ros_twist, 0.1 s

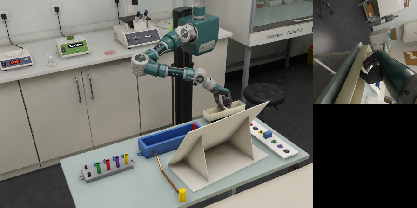R 472 -210 50, 51 -12 -85, 22 98 0, 8, tips 15 34 124, 24 56 126, 6 58 124, -9 39 60, -21 40 54. Base. Camera 1492 -1436 968, -70 52 -49, 62 79 -4

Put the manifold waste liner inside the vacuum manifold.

twist: {linear: {x: 0.001, y: -0.097, z: 0.141}, angular: {x: 0.00, y: 0.00, z: 0.00}}
gripper: {position: 0.000}
thumb: {thumb_x: 0.000, thumb_y: 0.000, thumb_z: 0.000}
index: {index_x: 0.000, index_y: 0.000, index_z: 0.000}
middle: {middle_x: 0.000, middle_y: 0.000, middle_z: 0.000}
ring: {ring_x: 0.000, ring_y: 0.000, ring_z: 0.000}
little: {little_x: 0.000, little_y: 0.000, little_z: 0.000}
cmd_vel: {linear: {x: 0.000, y: 0.000}, angular: {z: 0.00}}
